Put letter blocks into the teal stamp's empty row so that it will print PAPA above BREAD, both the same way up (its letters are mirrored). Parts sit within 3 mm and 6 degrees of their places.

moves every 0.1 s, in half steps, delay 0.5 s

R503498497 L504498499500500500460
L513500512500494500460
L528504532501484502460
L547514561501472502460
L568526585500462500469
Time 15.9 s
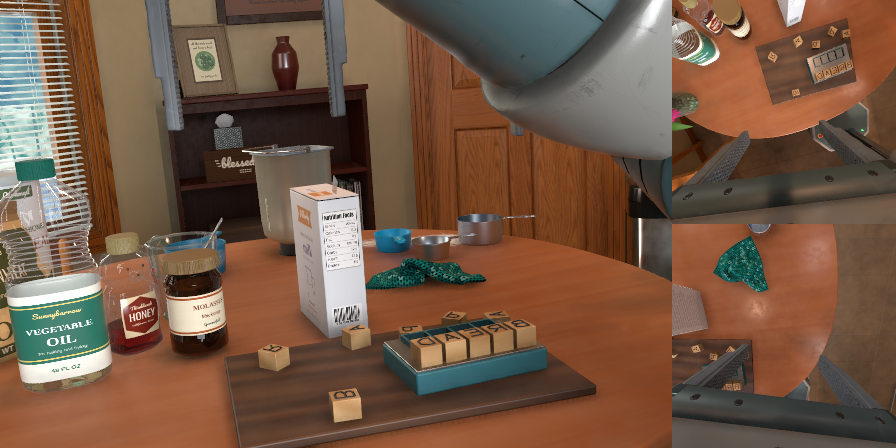C511 R579522502500600500600500508128e647468451 L482506405501600500600499508128e465447322

L579538602500458500500e540436620
L583546607502456499500e528460633
L582552605502456499500e513488639
L579558604504458499500e505510640
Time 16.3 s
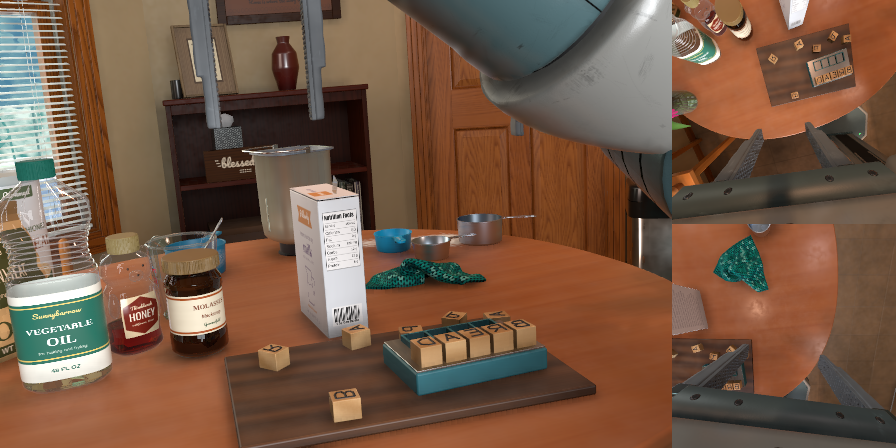C511 R579522502500600500600500508128e647468451 L485507408500600500599500514064e466445324

L578566601504458499500e502526643
L577570599504460499500e502538641
L577574597504462499500e505548640
L573580594504464499500e511554638
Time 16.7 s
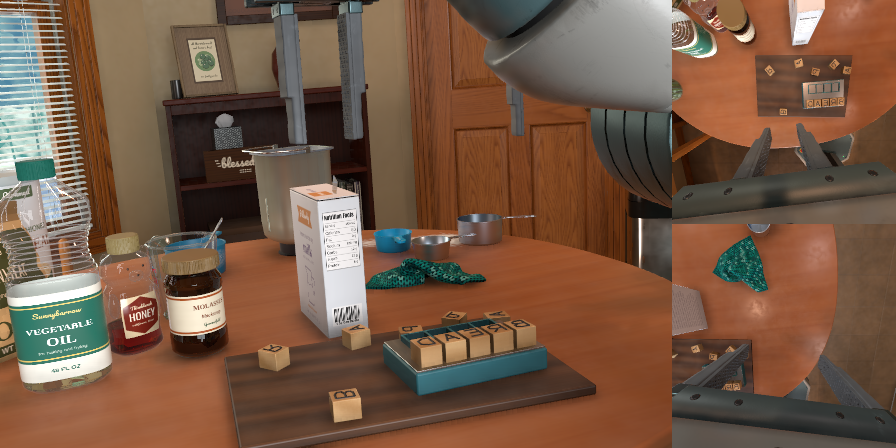C511 R580522502500600500600500508128e647468451 L498514426499600499592501539046e473433343

L570586591504464499500e509570634
L566592586504466499500e517570626
R501498497 L562600581504468499500e521576619
L557608574502472499500e533566612
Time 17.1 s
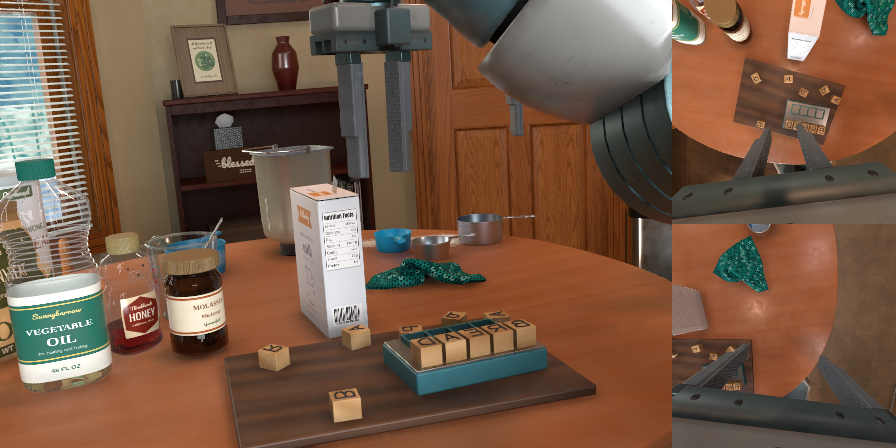C511 R579522502500600500600500508128e647467451 L511526445499600499579501561046e474436369

L548614563502476499500
L539616551502482499500
L528604532504486499500
L515586518
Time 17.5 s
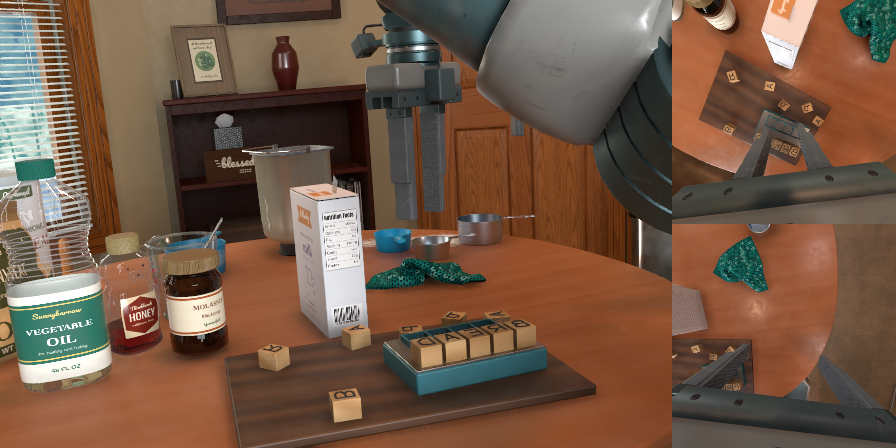C511 R579522502500600500600500508128e647467451 L523542461499600499565501576046e477446393

L507556508
hold
hold
L502498499
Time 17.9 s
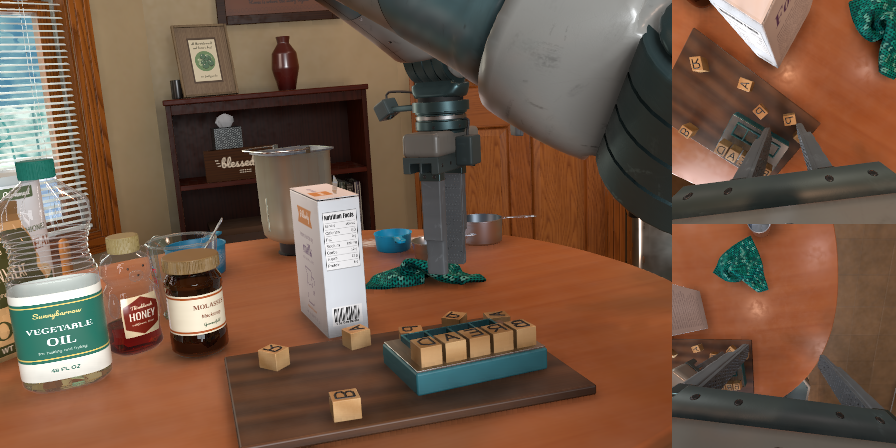C511 R579522502500600500600500508128e647467451 L532563472500600499553501585046e484456411

hold
hold
hold
L501498497
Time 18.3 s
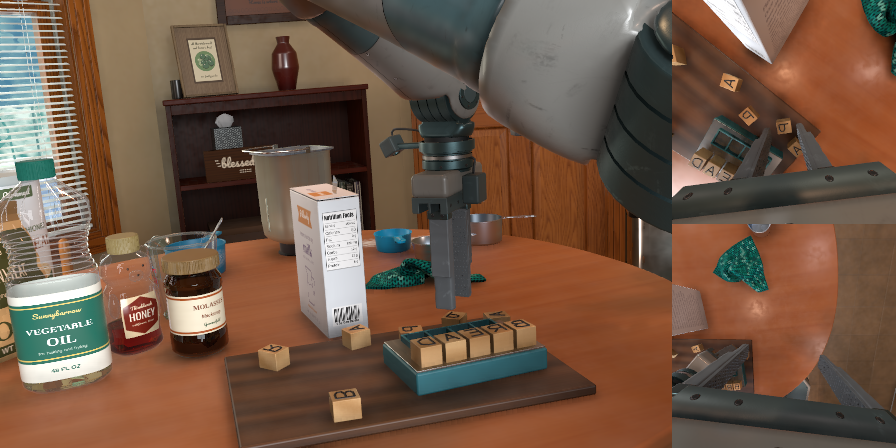C511 R579522502500600500600500508128e647467451 L533573474500600500551500586046e486461417

L501496497
hold
L503496497
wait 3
L500518500
L500536500
L499542498
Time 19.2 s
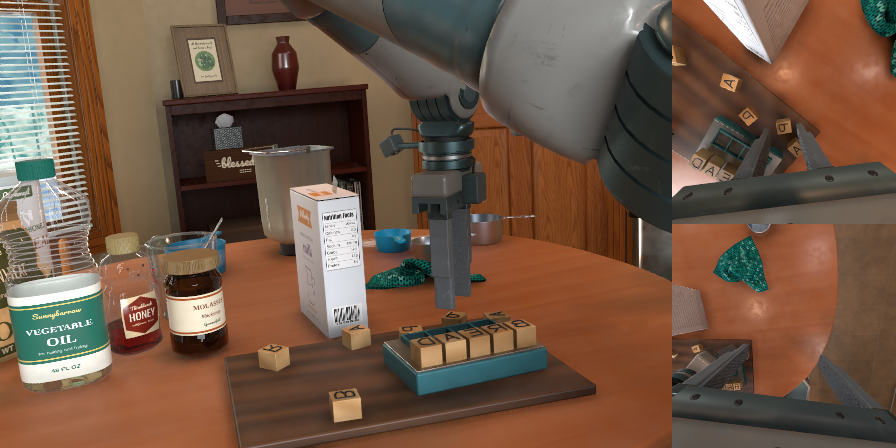C511 R579522502500600500600500508128e647467451 L533572474500600500551500586046e486461417

L500532500
L500516500
L501506497
hold
hold
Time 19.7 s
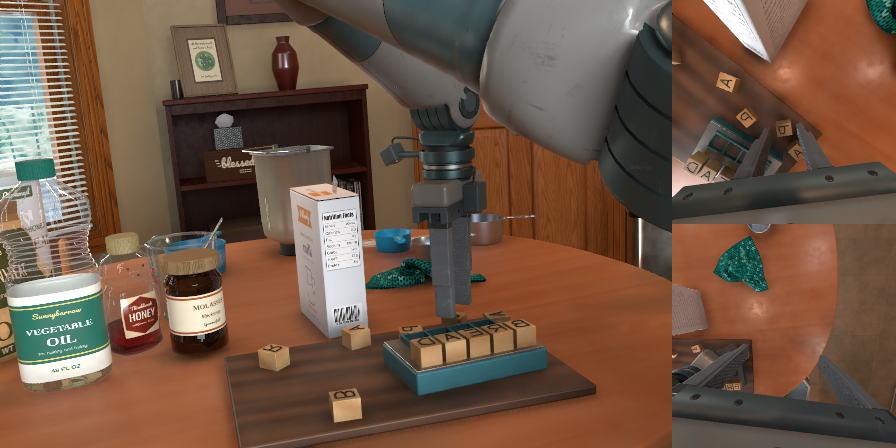C511 R579522502500600500600500508128e647467451 L533577474500600500551500586046e487462418

hold
L502498499500500500460
L502498499500500500460
L501498497500500500467
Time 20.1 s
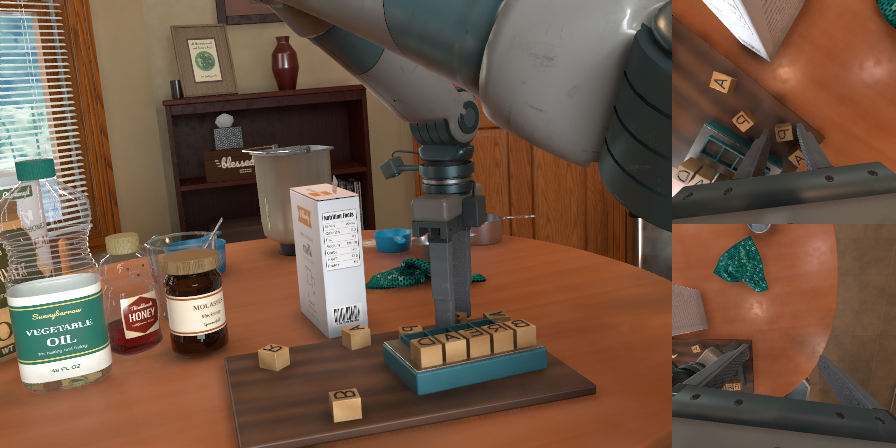C511 R579522502500600500600500508128e647467451 L533580474500600500551500586046e487465419

hold
hold
hold
hold
L502480499
